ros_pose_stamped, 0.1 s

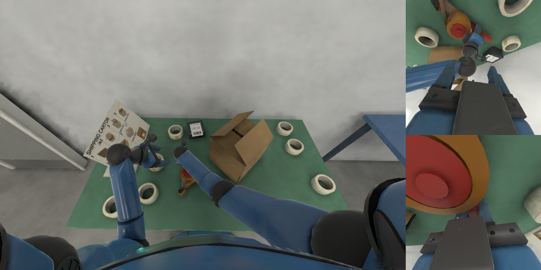R 559 81 19, 26 2 -97, -8 100 0, 26. L 468 157 278, 40 -44 -80, 85 51 14, 74. Base. Camera 104 -5 898, 61 -5 -79, -7 -100 0
right_pose: {position: {x: 0.5593, y: 0.0807, z: 0.0192}, orientation: {x: -0.041, y: 0.991, z: 0.005, w: 0.131}}
right_gripper: {position: 0.0263}
left_pose: {position: {x: 0.4676, y: 0.1569, z: 0.2784}, orientation: {x: 0.489, y: 0.815, z: -0.091, w: 0.299}}
left_gripper: {position: 0.0740}
base: {forward: 0.0000, left: 0.0000, turn_left: 0.000}

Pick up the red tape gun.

right_pose: {position: {x: 0.5590, y: 0.0800, z: 0.0234}, orientation: {x: -0.041, y: 0.991, z: 0.005, w: 0.130}}
right_gripper: {position: 0.0000}
left_pose: {position: {x: 0.4678, y: 0.1567, z: 0.2785}, orientation: {x: 0.489, y: 0.815, z: -0.090, w: 0.299}}
base: {forward: 0.0000, left: -0.0002, turn_left: 0.000}
